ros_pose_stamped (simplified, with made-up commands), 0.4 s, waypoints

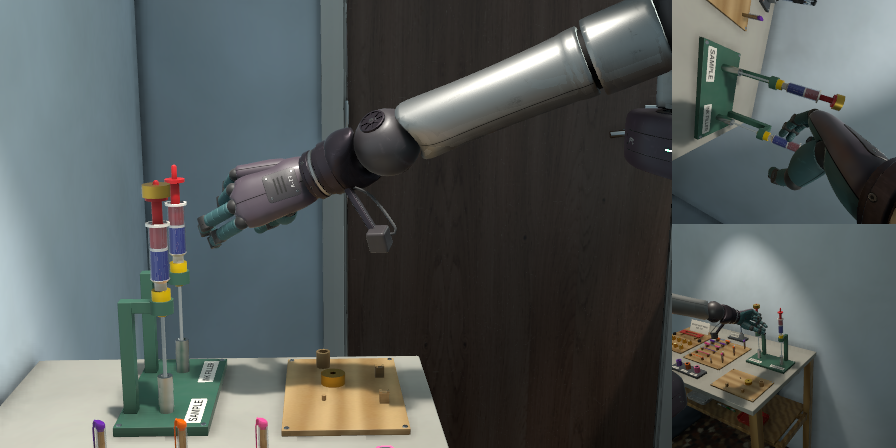R 706 47 213, 36 -79 -49, 89 44 -6, 51, tips 15 14 124, 24 80 125, 6 80 125, -10 40 66, -22 39 60. Base. Camera 700 1121 446, -11 -97 -21, -99 11 -1
pose: {position: {x: 0.7063, y: 0.0469, z: 0.2133}, orientation: {x: 0.443, y: 0.741, z: -0.287, w: 0.414}}
gripper: {position: 0.0506}
thumb: {thumb_x: 0.0150, thumb_y: 0.0142, thumb_z: 0.1244}
index: {index_x: 0.0235, index_y: 0.0796, index_z: 0.1251}
middle: {middle_x: 0.0063, middle_y: 0.0800, middle_z: 0.1250}
ring: {ring_x: -0.0097, ring_y: 0.0403, ring_z: 0.0657}
little: {little_x: -0.0215, little_y: 0.0392, little_z: 0.0598}
base: {forward: 0.0000, left: 0.0000, turn_left: 0.000}

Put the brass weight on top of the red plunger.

pose: {position: {x: 0.6421, y: 0.0553, z: 0.1304}, orientation: {x: 0.525, y: 0.813, z: -0.144, w: 0.208}}
thumb: {thumb_x: 0.0151, thumb_y: 0.0140, thumb_z: 0.1244}
index: {index_x: 0.0235, index_y: 0.0797, index_z: 0.1251}
middle: {middle_x: 0.0062, middle_y: 0.0801, middle_z: 0.1249}
ring: {ring_x: -0.0096, ring_y: 0.0401, ring_z: 0.0653}
little: {little_x: -0.0213, little_y: 0.0392, little_z: 0.0598}
base: {forward: -0.0002, left: -0.0001, turn_left: 0.000}
